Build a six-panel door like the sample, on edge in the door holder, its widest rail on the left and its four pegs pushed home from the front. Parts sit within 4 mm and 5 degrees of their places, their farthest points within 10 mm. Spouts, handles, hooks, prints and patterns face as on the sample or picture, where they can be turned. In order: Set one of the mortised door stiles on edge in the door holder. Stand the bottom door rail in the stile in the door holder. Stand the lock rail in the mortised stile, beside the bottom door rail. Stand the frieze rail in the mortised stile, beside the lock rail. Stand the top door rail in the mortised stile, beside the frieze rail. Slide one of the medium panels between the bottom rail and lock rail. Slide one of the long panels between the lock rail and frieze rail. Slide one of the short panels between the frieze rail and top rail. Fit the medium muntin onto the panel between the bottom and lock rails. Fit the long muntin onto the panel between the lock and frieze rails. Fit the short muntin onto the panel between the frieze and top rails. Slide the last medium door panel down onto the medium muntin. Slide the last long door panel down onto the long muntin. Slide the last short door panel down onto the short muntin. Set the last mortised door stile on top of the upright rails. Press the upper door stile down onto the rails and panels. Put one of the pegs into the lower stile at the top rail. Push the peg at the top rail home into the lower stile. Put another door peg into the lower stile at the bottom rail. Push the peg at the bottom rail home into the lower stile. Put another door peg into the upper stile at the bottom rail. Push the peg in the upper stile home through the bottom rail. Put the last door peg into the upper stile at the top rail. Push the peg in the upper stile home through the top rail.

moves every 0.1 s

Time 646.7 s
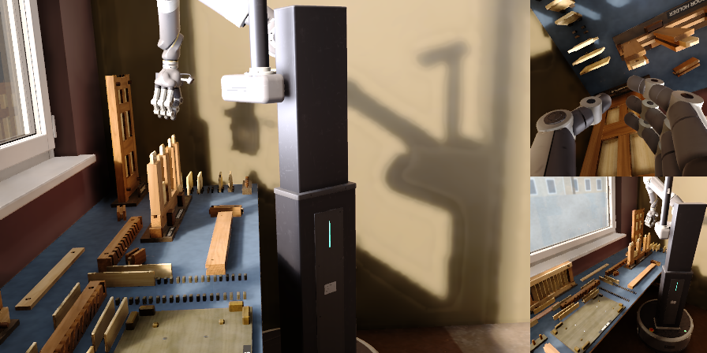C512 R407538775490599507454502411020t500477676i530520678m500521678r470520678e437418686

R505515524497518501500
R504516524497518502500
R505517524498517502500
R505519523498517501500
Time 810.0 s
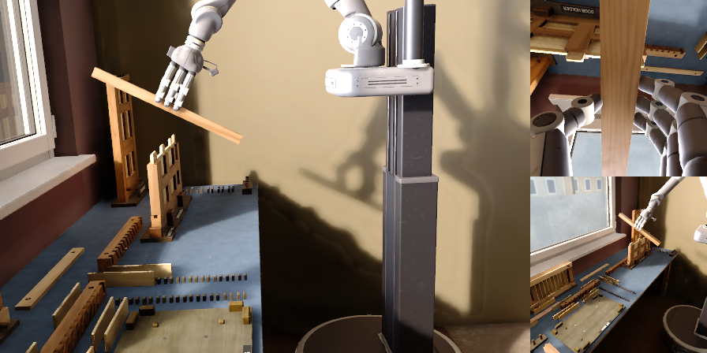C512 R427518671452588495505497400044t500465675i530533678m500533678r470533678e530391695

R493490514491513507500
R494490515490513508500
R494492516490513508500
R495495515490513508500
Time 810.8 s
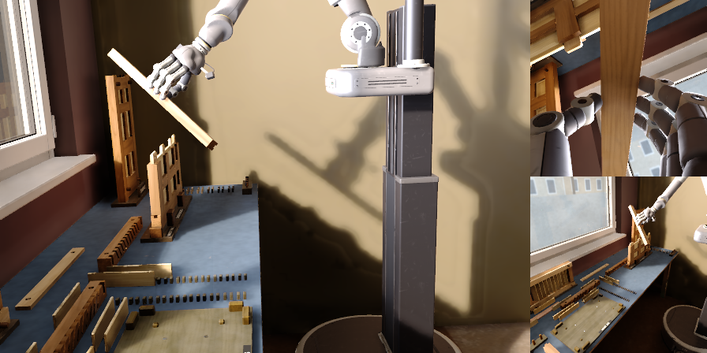C512 R420512684430571492472462412044t500465675i530533678m500533678r470533678e533388688

R495498515490512508500
R496499514490511509500t500523493i500486496m500486496r500486496
R497501514489510509500
R498504515488510509500e489508507
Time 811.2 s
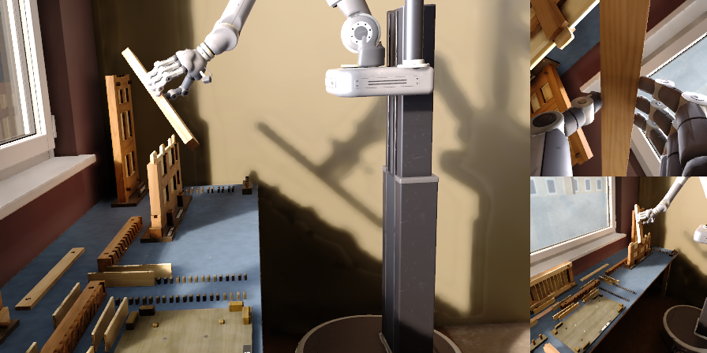C512 R418512690421561494463444426044t500465675i530533678m500533678r470533678e530390689

R498507514487510509500
R498509513487509510500
R499512513487508510500
R500515514487507510500
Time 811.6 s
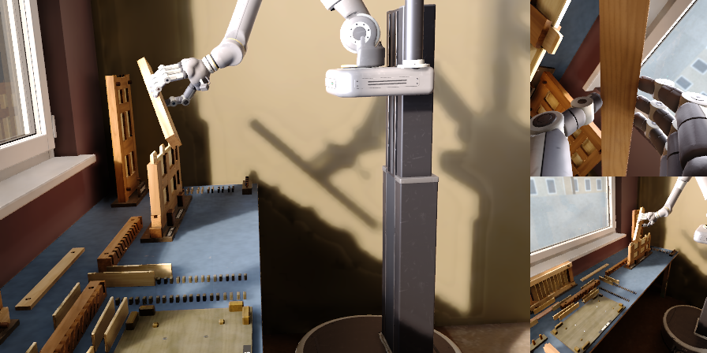C512 R416516696412548494463425445044t500465675i530533678m500533678r470533678e523396694

R500517514487506510500
R501519513486506511500
R502521513486506511500
R502523514487505511500
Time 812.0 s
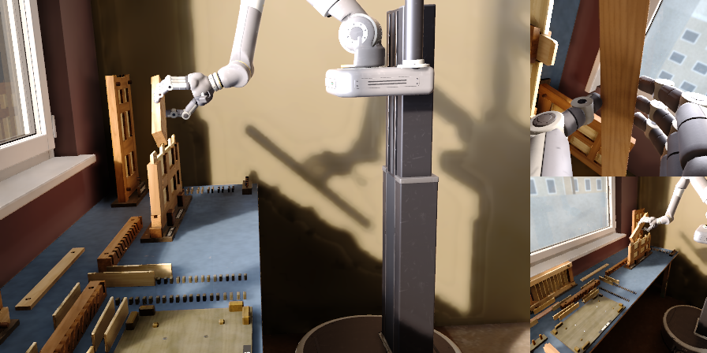C512 R416525702406533495470410467044t500465675i530533678m500533678r470532678e512408707

R502524513487504511500
R503525512486504511500
R503525512486504511500
R502528511488504510500
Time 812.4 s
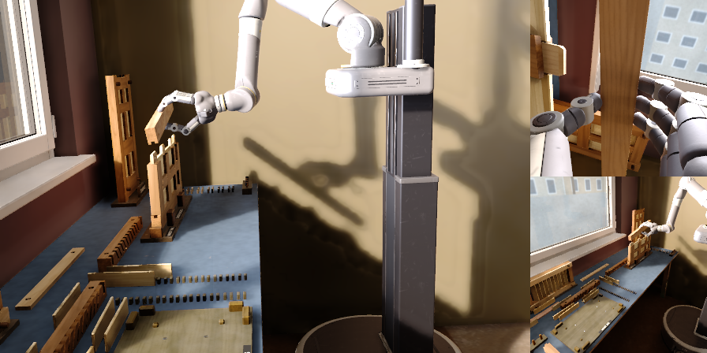C512 R417536708401517496484402489044t500465675i530532678m500532678r470532678e505428724

R501530508491503508500
R501526504495501505500
R501518501498500502500
R501509500
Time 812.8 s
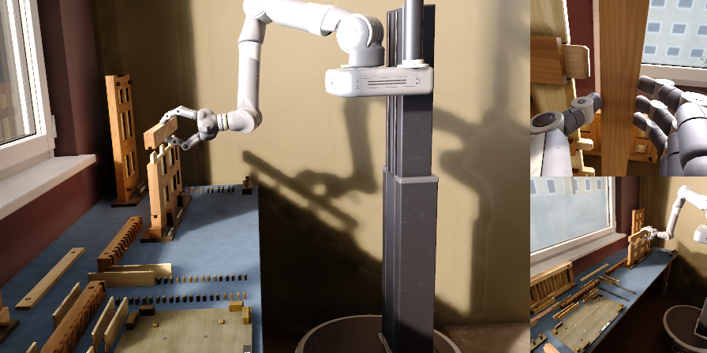C512 R417547711400509498491400499044t500465676i530532678m500532678r470532678e502446732

hold
hold
hold
hold
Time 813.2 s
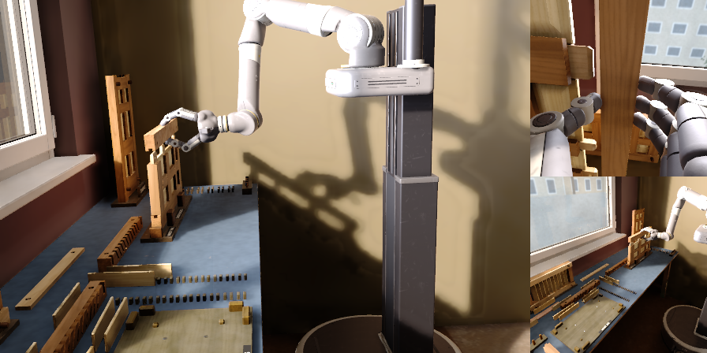C512 R417548711400509498491400499044t500465676i530532678m500532678r470532678e501446732

R501504499500500502500
R501508498499501503500
R500509499
R500508499500500501500
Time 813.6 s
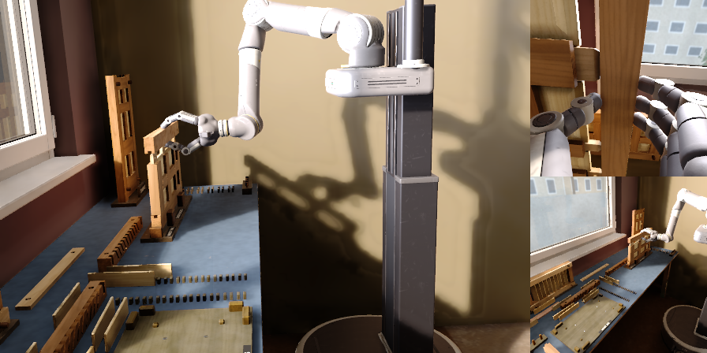C512 R417551710400507499493400500044t500465676i530532678m500532678r470532678e501451734

R501508499
R500508500
R500509500
R501510500
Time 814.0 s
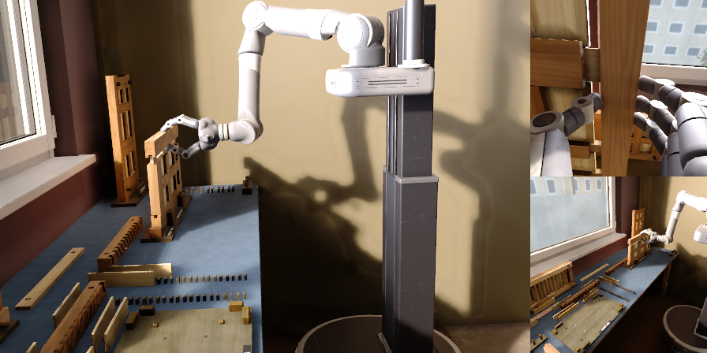C512 R417554710400505498495400500044t500465675i530533678m500533678r470533678e500455734

R501510500
R501510500
R500509500t500519495i500483496m500483496r500483496
hold
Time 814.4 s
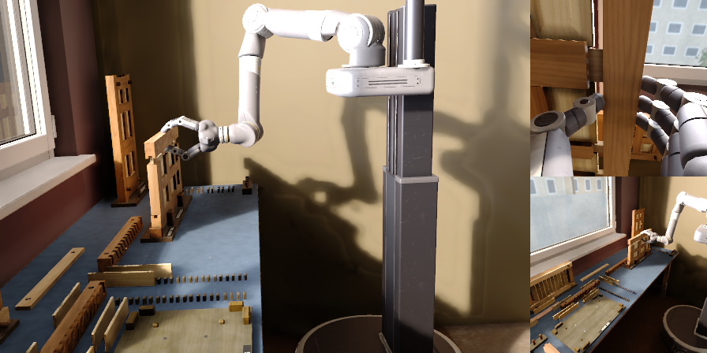C512 R417555710400504498496400500044t500469675i530536678m500536678r470536678e500457735

R501508500i500481495m500481495r500481495
hold
Rt500513497i500486497m500486497r500485497
Rt500504499i500495499m500495499r500495499
Rt500499500i500501500m500501500r500501500
Rt500497500i500501500m500501500r500501500
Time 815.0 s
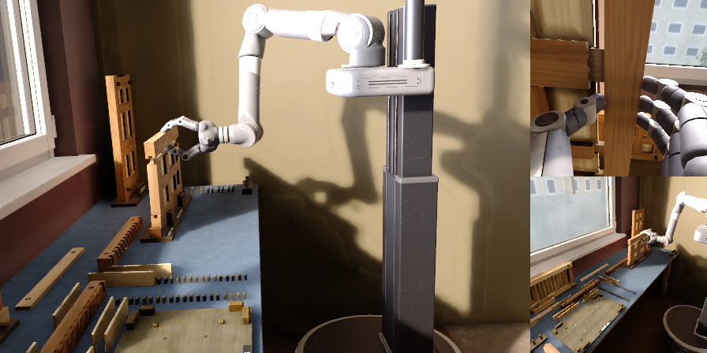C512 R417556710400504498496400500045t500470674i530539679m500539679r470539679e500458735

Rt500495501i500501500m500501500r500501500
Rt500492501i500502500m500502500r500502500
Rt500484502i500504499m500504499r500504499
Rt500480502
